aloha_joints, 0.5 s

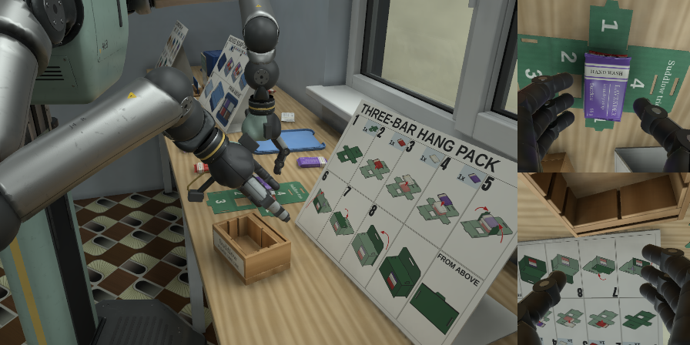R joints 4 58 -12 142 -70 -50 16, 460 -247 125, 65 14 -75, -28 96 -7, 77, tips 0 -49 145, 23 47 147, 0 47 147, -23 46 147. L joints 96 11 -111 104 -70 1 18, 445 7 71, 0 0 -100, 96 27 0, 62, tips 0 40 145, 23 -39 147, 0 -39 147, -23 -39 147. Torso joints 700. Base. Camera 428 -944 515, 1 90 -43, 100 -1 0
[1.676, 0.191, -1.931, 1.807, -1.215, 0.024, 0.307, 0.49, 0.000, 0.040, 0.145, 0.023, -0.039, 0.147, 0.000, -0.039, 0.147, -0.023, -0.039, 0.147, 0.070, 1.019, -0.205, 2.475, -1.224, -0.864, 0.288, 0.61, 0.000, -0.049, 0.145, 0.023, 0.047, 0.147, 0.000, 0.047, 0.147, -0.023, 0.046, 0.147, 0.700, 0.000, 0.000, 0.000]

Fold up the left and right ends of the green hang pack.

[1.690, 0.239, -1.901, 1.853, -1.240, 0.040, 0.432, 0.62, 0.000, 0.049, 0.145, 0.023, -0.047, 0.147, 0.000, -0.047, 0.147, -0.023, -0.047, 0.147, 0.707, 0.972, -0.840, 2.414, -1.457, -0.829, 0.767, 0.62, 0.000, -0.049, 0.145, 0.023, 0.047, 0.147, 0.000, 0.046, 0.147, -0.023, 0.047, 0.147, 0.701, 0.000, 0.000, 0.000]
